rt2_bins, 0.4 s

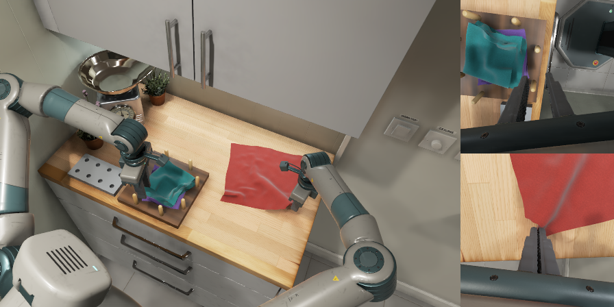R 663 -335 49, 2 2 -100, 99 -17 2, 2. L 439 116 161, 0 0 -100, -96 -26 0, 31. Base. Camera 17 -306 1092, 57 20 -79, 41 -91 6

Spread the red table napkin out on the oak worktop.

0 109 120 128 125 130 128 248 128 128 128 128 128 128 193 128 128 128
